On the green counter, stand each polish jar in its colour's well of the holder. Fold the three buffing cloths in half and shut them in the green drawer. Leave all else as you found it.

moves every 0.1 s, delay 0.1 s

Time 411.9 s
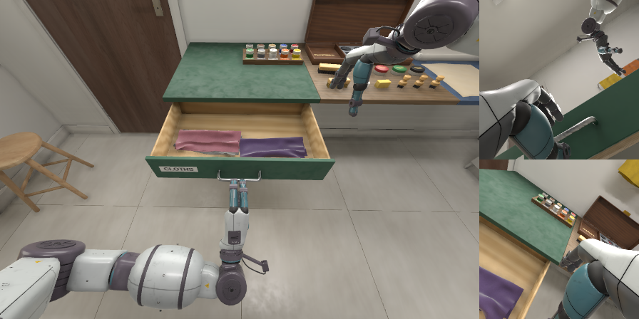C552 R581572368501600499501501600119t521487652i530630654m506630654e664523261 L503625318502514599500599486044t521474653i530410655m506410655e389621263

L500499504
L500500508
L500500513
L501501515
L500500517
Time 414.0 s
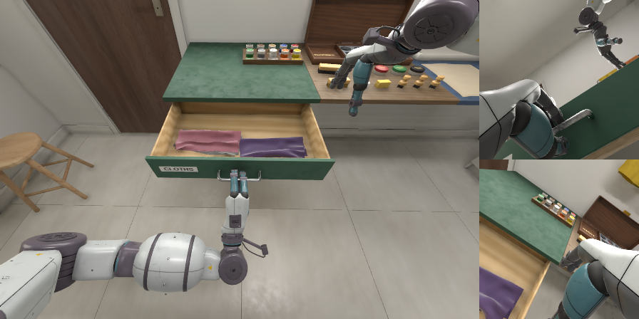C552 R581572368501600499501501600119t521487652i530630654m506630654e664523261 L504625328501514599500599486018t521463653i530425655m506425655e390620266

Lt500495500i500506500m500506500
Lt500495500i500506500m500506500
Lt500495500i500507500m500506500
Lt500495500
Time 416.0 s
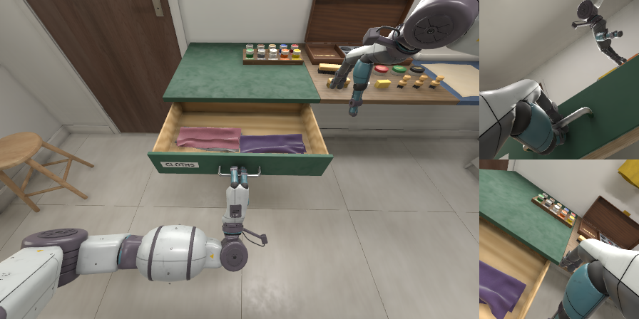C552 R581572368501600499501501600119t521487652i530630654m506630654e664523262 L504625337501514599500599486000t521449651i532439654m506442652e391619269

L501500534
L501500535
L500501536500500500500
L499501536
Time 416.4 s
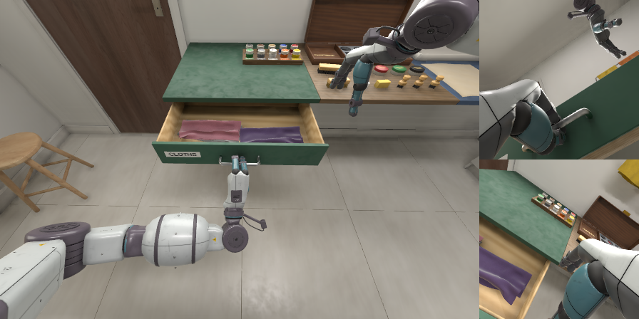C552 R581572368501600499501501600119t521487652i530630654m506630654e663523262 L504625349501514599500599486000t519449652i527438654m506441652e392618272

L499501536
L500501536
L500501536
L500501536
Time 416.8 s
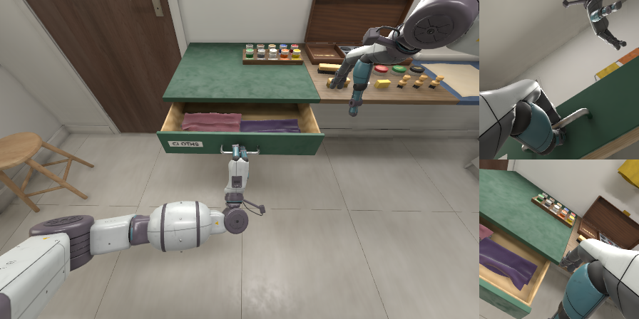C552 R581572368501600499501501600119t521487652i530630654m506630654e664523262 L505625362502514599500599486000t519449652i527438654m506441652e395616276

L499501536
L499501536
L499501535
L500501535
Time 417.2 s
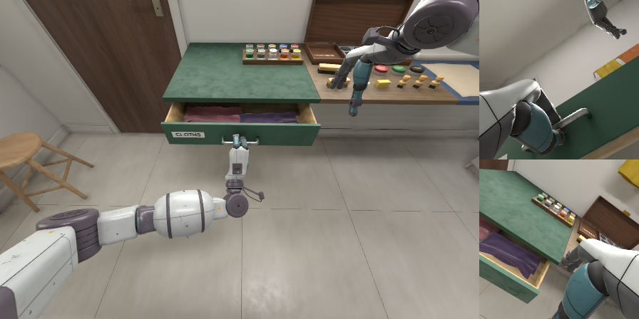C552 R581572368501600499501501600119t521487652i530630654m506630654e663523262 L505625375502514599500599486000t519449652i527438654m506441652e398615280

L500501536
L500501536
L500501535
L500501533
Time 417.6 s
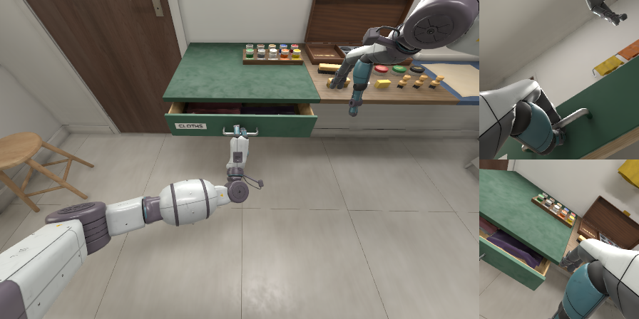C552 R581572368501600499501501600119t521487652i530630654m506630654e664523262 L505625388502514599500599486000t519449652i527438654m506441652e402614284

L500501531
L500502528
L500502524
L499502520
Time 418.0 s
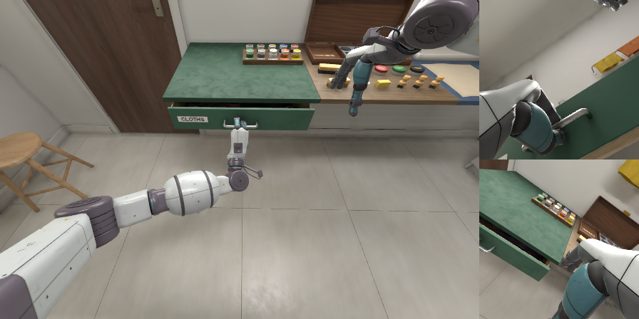C552 R581572368501600499501501600119t521487652i530630654m506630654e664523262 L505625399502514599500599486000t519449652i527438654m506441652e406613288

L499502516
L499502513
hold
hold
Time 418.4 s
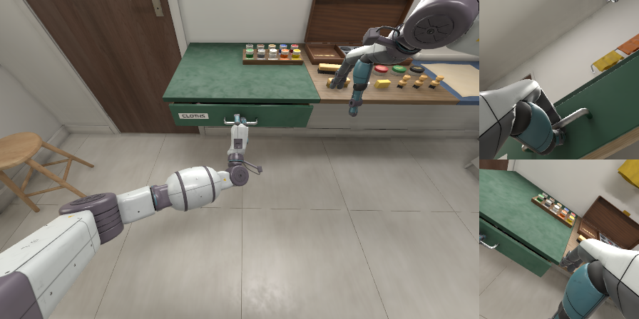C552 R581572368501600499501501600119t521487652i530630654m506630654e664523262 L505625404502515599500599485000t519449652i527438654m506441652e408613290

hold
L499502504
L499502506
L499502508
L499502509
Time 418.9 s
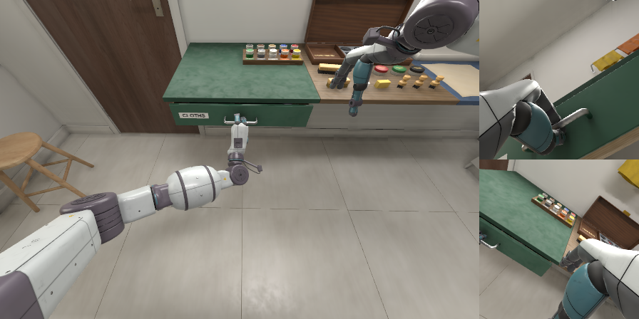C552 R581572368501600499501501600119t521487652i530630654m506630654e664523262 L506625405502515599500599485000t519449652i527438654m506441652e409613290

L499502509
L499502509
L499502509
L499502510
